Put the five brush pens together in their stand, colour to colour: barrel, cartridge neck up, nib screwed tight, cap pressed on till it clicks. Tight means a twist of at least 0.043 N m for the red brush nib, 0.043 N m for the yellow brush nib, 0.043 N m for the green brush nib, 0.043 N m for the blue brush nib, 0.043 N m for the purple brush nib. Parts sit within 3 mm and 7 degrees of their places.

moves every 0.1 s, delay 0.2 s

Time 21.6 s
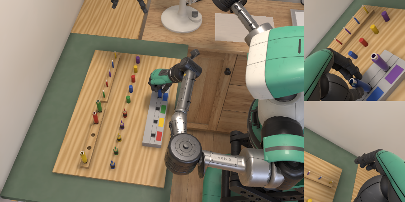C553 R483700504500600500404500528096t515488623i521606624m504606625r487607622l472604602e573698520 L512764461493600501589507454011t515468625i524441625m505443626r490457556l478459551e525717363

L500487500t500513499i500487500m500485499r500501504l500502505
L500480500i500488500m501486499r500502507
L497475499t500507500
L485475496500498500500r500500504l501500502
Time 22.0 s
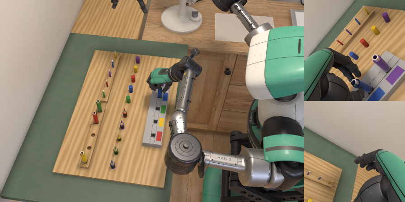C553 R483700504500600500404500528096t515488623i521606624m504606625r487607622l472604602e573698520 L512762461493600501589507455027t515474625i524432625m505433626r490458558l478460553e525716363

L472478492501495500500r500500502
L459485488501493500500r500500502l500500502e500495492
L451489486501492501500l500500502e500496494
L447493485501492501500r500500502e500498495
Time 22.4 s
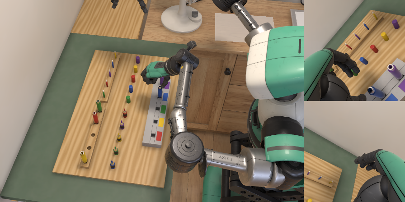C553 R483700504500600500404500528096t515488623i521606624m504606625r487607622l472604602e573698520 L506753459493600501590507457042t515481625i524425625m506425625r490459564l479461557e525713362

L447495486501492501500e500500498
L448499485501491500500l501500501e500502501
L447502485501491500500
L447505485501492501500
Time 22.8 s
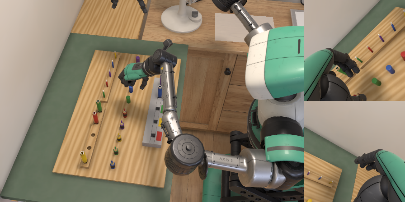C553 R483700504500600500404500528096t515488623i521606624m504606625r487607622l472604602e573698520 L485749454492600501594508468042t515481625i524425625m506425625r490459566l478461559e525712360

L449509486500492501500
L455513488500493501500
L464515490501494501500
L478516494501496501500
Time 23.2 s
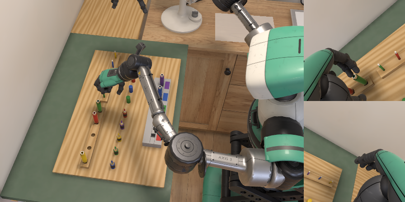C553 R483700504500600500404500528096t515488623i521606624m504606625r487607622l472604602e573698520 L464751448493600501598507479042t515481625i524425625m506425625r490459566l479461560e525715363

L491513498
L498508500
hold
hold
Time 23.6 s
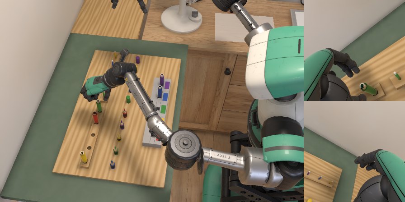C553 R483700504500600500404500528096t515488623i521606624m504606625r487607622l472604602e573698520 L453757446492600502599508485042t515481625i524425625m506425625r490459566l479461560e525718367

hold
L501506500499500501500t500494500i500505500m500505500
L501512500e500501498
L500516500499500501500i500505500m500505500
L499515499t500495500i500505500m500505500
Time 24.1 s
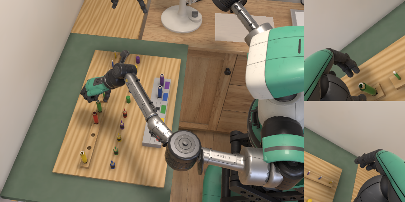C553 R483700504500600500404500528096t515488623i521606624m504606625r487607622l472604602e573698520 L453758445491600501598509485040t515480625i524426625m506425625r490459566l479461560e525719367

L500513499t500495500i500505500m500505500
L501510499t500495500i500505500m500505500
L501505500t500495500i500505500m500505500
Lt500495500i500505500m500505500
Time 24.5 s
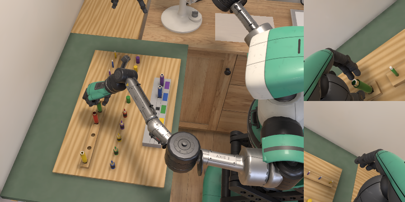C553 R483700504500600500404500528096t515488623i521606624m504606625r487607622l472604602e573698520 L453765445490600500598509485026t515473625i524433625m506432625r490459566l479461560e525721366

Lt500495500i500505500m500505500
Lt500495500i500505500m500505500
Lt500495500i500505500m500505500
L500498500t500498500i500501500m500501500
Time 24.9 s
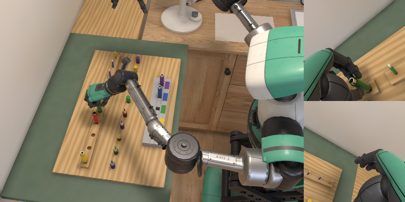C553 R483700504500600500404500528096t515488623i521606624m504606625r487607622l472604602e573698520 L453766445490600500598509485014t515468625i524439625m506438625r490459566l479461560e525722366

L500494500t501493498i499503499m500502499r500500499l500500499
L501487500t501487495i499505498m500504497r500500497l500500497
L506478500t502484494i498507497m499507496
L513472500r500500497
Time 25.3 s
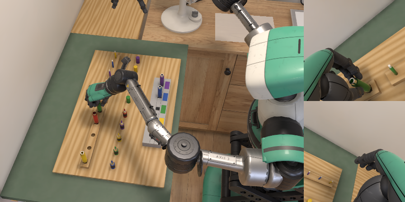C553 R483700504500600500404500528096t515488623i521606624m504606625r487607622l472604602e573698520 L453765445490600500598509485011t515467625i524441626m506440626r490459566l479461559e525721366

L528472500i498508497m500508497r500500497l501499498
L542476501500500499500l501499498e500486483
L552483501m500507498r500500497l501499498e501486481
L556489501t501486495r500500497l500500498e501489484
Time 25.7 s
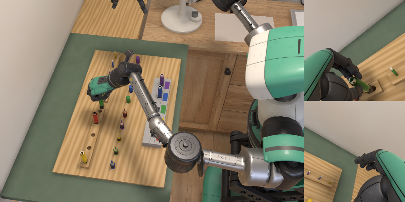C553 R483700504500600500404500528096t515488623i521606624m504606625r487607622l472604602e573698520 L458755445490600500598510485009t515464624i524441625m506441625r490459562l479460556e525717363

L558494501e501492486
L558498501500500499500r500499497l500500498e501494490
L557501500e501495494
L557505501e501497498
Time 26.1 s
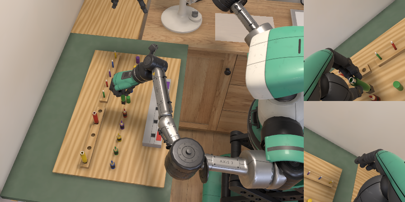C553 R483700504500600500404500528096t515488623i521606624m504606625r487607622l472604602e573698520 L480750446490600501598510485009t515465624i524441625m506441625r490459559l479460554e525713356

L552512501r499499498l500499499
L542515501
L527517500
L512514500
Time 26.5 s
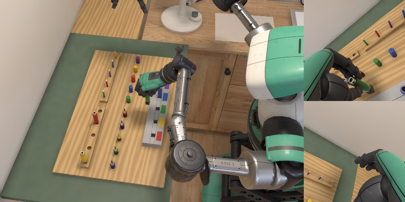C553 R483700504500600500404500528096t515488623i521606624m504606625r487607622l472604602e574698520 L503752446490599502598510485009t515465624i524441625m506441625r490458557l479459552e525711355

L504508500500500499500
hold
L501500500
hold
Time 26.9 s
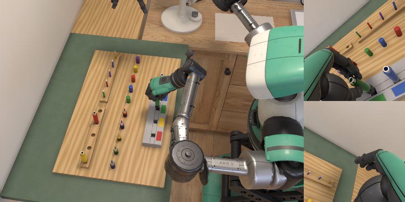C553 R483700504500600500404500528096t515488623i521606624m504606625r487607622l472604602e574698520 L510758445491600501598509485009t515465624i524441625m506441625r490458556l478459551e525714355

hold
hold
L501500500499497501500
L501501501499493502500
L501502501499492502500t502486496m500508496r500499500l500500499
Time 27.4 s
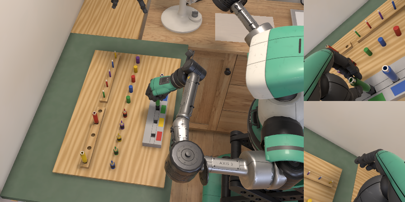C553 R483700504500600500404500528096t515488623i521606624m504606625r487607622l472604602e574698520 L510758445491600501599509485009t515465624i524441625m506441625r490458556l478459551e525714355

L501502500499492502500
L501503500
L500504500499498501500
L500506500
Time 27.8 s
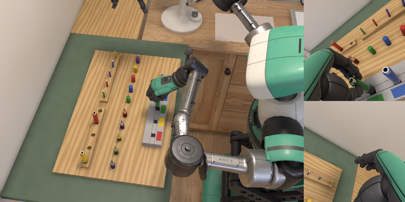C553 R483700504500600500404500528096t515488623i521606624m504606625r487607622l472604602e574698520 L510759446488599499599511496009t515465624i524442625m506441625r490457556l478459551e525714359

L500508500
L501509500e500500501
L500512500
L499512500
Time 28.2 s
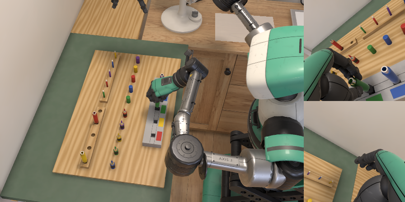C553 R483700504500600500404500528096t515488623i521606624m504606625r487607622l472604602e574698520 L510760446488599498599512497008t514465625i523442625m506442624r490457556l478459551e525714361

L499511500
hold
Lt500485495i499505498m500505498
hold
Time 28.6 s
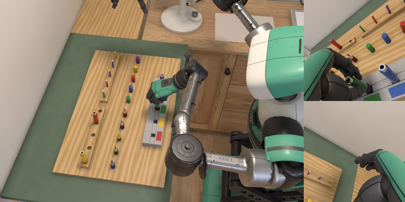C553 R483700504500600500404500528096t515488623i521606624m504606625r487607622l472604602e574698520 L510763446487599498599513497008t516465625i523443625m506442624r490457556l478459551e525714361

hold
L500501500
L500496500
L500491500
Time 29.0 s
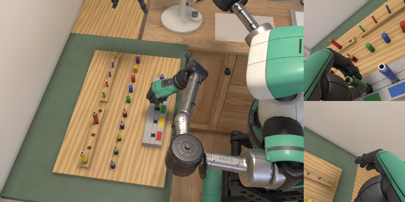C553 R483700504500600500404500528096t515488623i521606624m504606625r487607622l472604602e574698520 L510763446487599498599513497008t516465624i523442625m506442624r490457556l478459551e525715361

L500486500
L501486500
L501489499
L500494500
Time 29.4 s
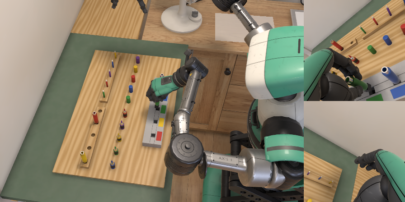C553 R483700504500600500404500528096t515488623i521606624m504606625r487607622l472604602e573698520 L510759446488599498599512496008t515464624i524442625m506441625r490457556l478459551e525713361

hold
hold
hold
L501503500501495498500
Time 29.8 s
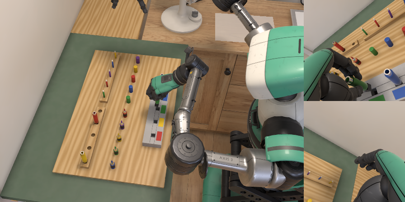C553 R483700504500600500404500528096t515488623i521606624m504606625r487607622l472604602e574698520 L510757446488599498599512496008t515464624i524442625m506441625r490457556l478459551e525712361

L500508500501489497500
L500511500501486496500e501498511
L500510500501487496500e502493509
L500507500501492498500e502493506
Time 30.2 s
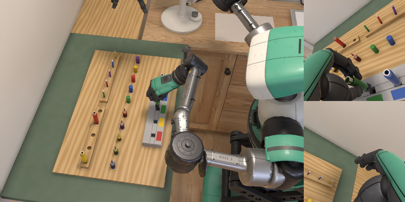C553 R483700504500600500404500528096t515488623i521606624m504606625r487607622l472604602e574698520 L510759446491600498599509506008t515464624i524442625m506441625r490457556l478459551e525713362

L500505500i499506499m499507497
L501506500
L500508500
L500509500
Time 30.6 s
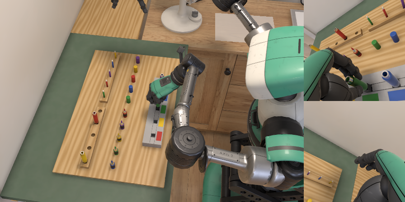C553 R483700504500600500404500528096t515488623i521606624m504606625r487607622l472604602e573698520 L510762446494600498599506516008t515464624i524442625m506441625r490457556l478459551e526711365

L500509500
L501506500
L501504500
hold
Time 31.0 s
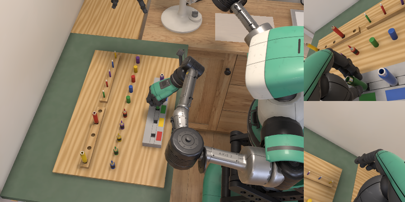C553 R483700504500600500404500528096t515488623i521606624m504606625r487607622l472604602e573698520 L510766446494600498599506516008t515464624i524442626m506441625r490457556l478459551e526713365

hold
hold
L500500499t500493498i499503499m500504499
L500501499t500499500i500501500m500501500
Lt500501500i500499500m500499500
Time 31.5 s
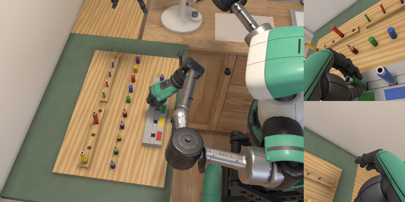C553 R483700504500600500404500528096t515488623i521606624m504606625r487607622l472604602e573698520 L510767446494600498599506515008t515464624i524442626m506441625r490457556l478459551e526714365

Lt500501500i500498500m500498500
Lt500502500i500497500m500497500
L500499500t500503500i500497500m500497500
L500494500t500509500i500491500m500491500r500502503l500501503
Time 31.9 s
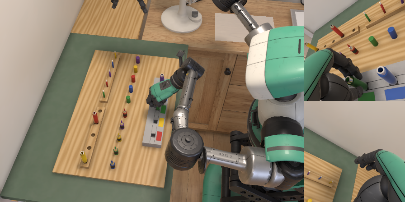C553 R483700504500600500404500528096t515488623i521606624m504606625r487607622l472604602e573698520 L510767446494600498599506516011t514466625i524441626m506440625r490457556l478459551e525714365

L500486500t501513500i500487500m500486500r500503504
L499474499t501512500i500488500m500489500r500502506l501502506
L496465496r500500504l501501503e505474493
L486462487500502500500m501499500r500500503e506469482
